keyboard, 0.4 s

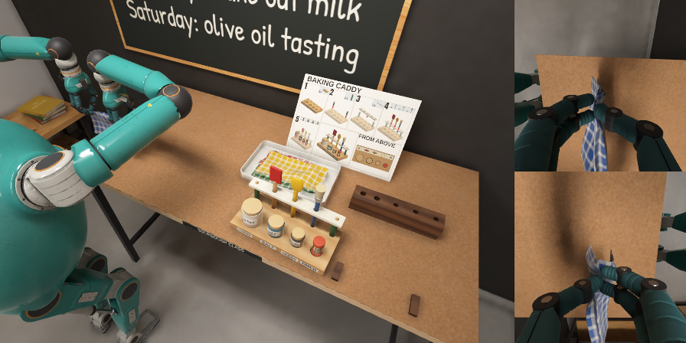R -469 650 882, 2 100 4, -46 5 -89, 0, tips 0 -5 141, 12 8 144, -12 6 146. L -635 652 978, 2 100 4, 47 -5 88, 0, tips 0 1 141, 12 -15 146, -12 -14 146. Base. Camera 828, 0 71 70, 100 0 0

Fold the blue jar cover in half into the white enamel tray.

R> d44 r3 w15 L> d44 r3 w15
